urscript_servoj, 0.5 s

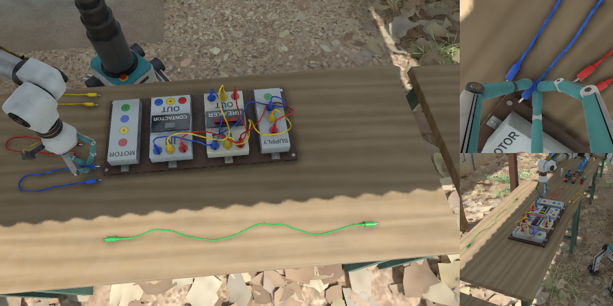R joints 114 55 -122 78 103 -76 -126, 654 -494 31, 1 -2 -100, -81 58 -2, 6, tips 0 -14 199, 5 5 198, -5 4 197. Torso joints 277. Base. Camera 1236 -496 876, -30 32 -90, 76 65 -2
servoj([1.9834, 0.9529, -2.1260, 1.3536, 1.7908, -1.3239, -2.1943])
rq_move(247)
set_thumb([0.000, -0.014, 0.199])
set_index([0.005, 0.005, 0.198])
set_middle([-0.005, 0.004, 0.197])
set_torso([0.277])
set_base([0.000, 0.000, 0.0000])

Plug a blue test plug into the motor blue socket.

servoj([2.1291, 0.8039, -2.2019, 1.6632, 1.4734, -1.6069, -2.1169])
rq_move(255)
set_thumb([0.000, 0.003, 0.193])
set_index([-0.005, -0.009, 0.192])
set_middle([0.003, -0.007, 0.193])
set_base([0.000, 0.000, -0.0004])
